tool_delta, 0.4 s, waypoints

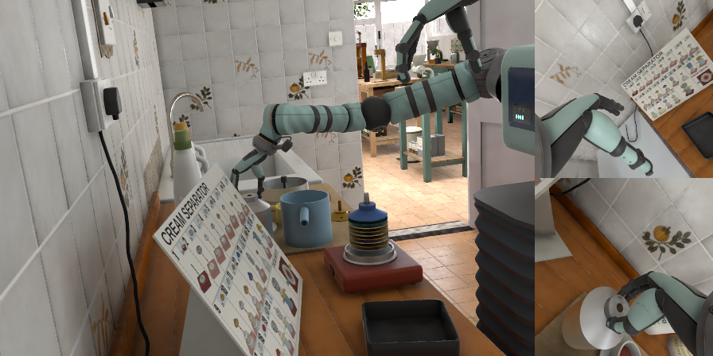R -80 352 1292, 1 100 1, -99 1 -13, 33, tips 13 16 104, 20 61 105, 5 61 105. L 219 52 716, 0 100 0, 99 0 12, 81, tips 13 10 103, 18 -89 104, 3 -90 105. Base. Camera 502, -2 23 97, 100 10 0

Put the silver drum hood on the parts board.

R500501517500500500486t502522495i499489498m500488496 L499500500 B500500500
